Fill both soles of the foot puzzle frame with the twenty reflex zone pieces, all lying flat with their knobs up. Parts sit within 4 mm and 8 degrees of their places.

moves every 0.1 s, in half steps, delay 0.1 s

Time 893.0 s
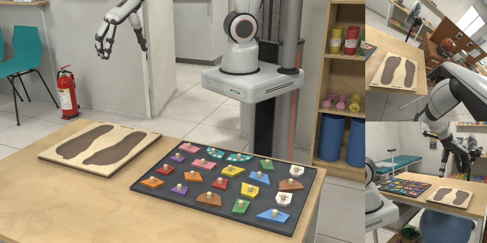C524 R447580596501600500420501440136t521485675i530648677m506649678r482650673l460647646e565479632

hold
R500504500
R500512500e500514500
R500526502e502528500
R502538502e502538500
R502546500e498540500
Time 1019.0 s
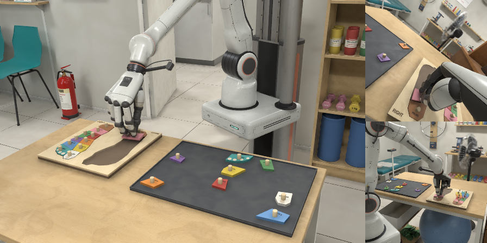C524 R455636542499600500453500412001t522554677i534576679m509577678r486558588l469557580e541518621

R500500502496502498500
R498502502494506496500
R498508502
R500510502
R502510502500502500500
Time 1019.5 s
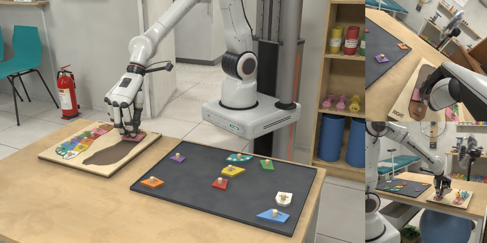C524 R455637542501600497450498413001t522554677i534576679m509577678r486558588l469557580e540518621

R502504502
R502502502
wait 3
Rt500502499
Rt500500499i499502499m500502499r500499502l501499502
Rt500497500i500506500m500505500r500498504l501499504
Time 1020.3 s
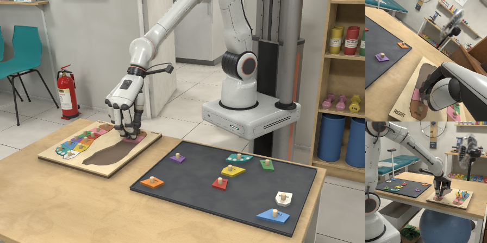C524 R455639542501600497449498414001t522554677i534576679m509577678r486558588l469557580e540518620

Rt500496500i501509501m500506500r500498504l501499504
Ri500507500m500505501r499500503l500500503
Ri499502499m500502500r499501502
hold
Rr500500501
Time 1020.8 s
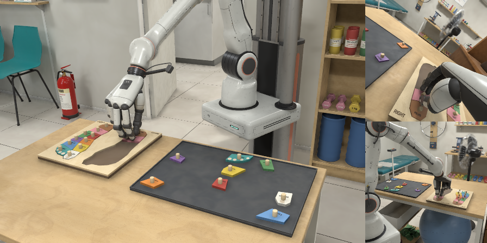C524 R455639542501600497449498414013t522550676i534584678m509584678r486557593l470556585e540518620

R502492502
R502482502
R510470496t500498500i500502500m500502500
R524460490
R546462480500498500500
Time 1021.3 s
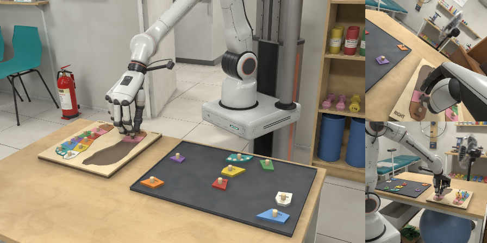C524 R456634541501600497449498414015t522549676i533584678m509584678r486557594l470556585e542518621

R570474468500496500500
R588486460500494500500
R596494456500494500500
R598498454500494498500
R600498454500494498500
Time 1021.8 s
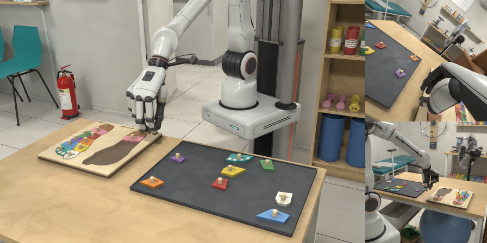C524 R478629531500600498453498412016t522548676i533585678m509585678r486557594l470556585e553516627

R600498456500494500500
R602498456500494500500
R602498454500494498500
R600500454500494496500
R600500454500494496500
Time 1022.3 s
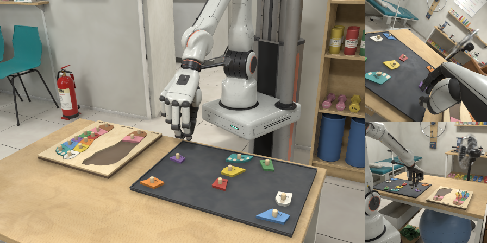C524 R505629519499600499458499409016t522548676i533585678m509585678r486557594l470556585e557516631

R602498454500496498500
R602498454500496498500
R602500454498494498500
R602500454498494498500
R600500454500494498500
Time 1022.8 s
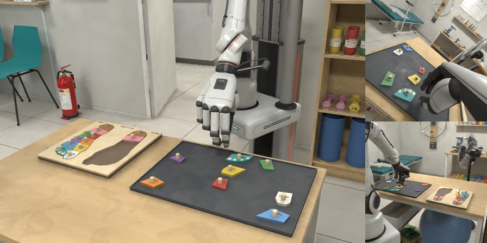C524 R532629506499600499462499407016t522548676i533585678m509585678r486557594l470556585e557516629

R596502456500494496500
R586502462500494496500
R574506468
R558512474498496498500
R540518482
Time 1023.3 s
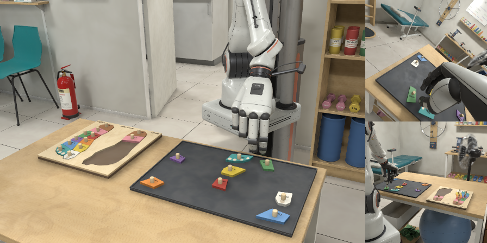C524 R555631495499600500466500406017t522548676i533585678m509585678r486557594l470556585e558517619

R520518492
R508516498500500498500
hold
R500500502
hold
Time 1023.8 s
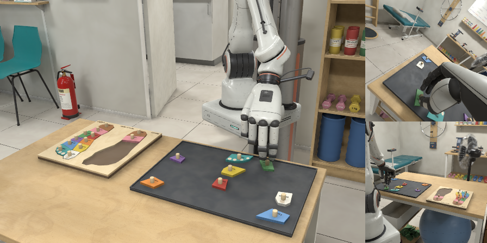C524 R560634493500600500467500406017t522548676i533585678m509585678r486557594l470556585e559518615

hold
hold
hold
R496498502
hold
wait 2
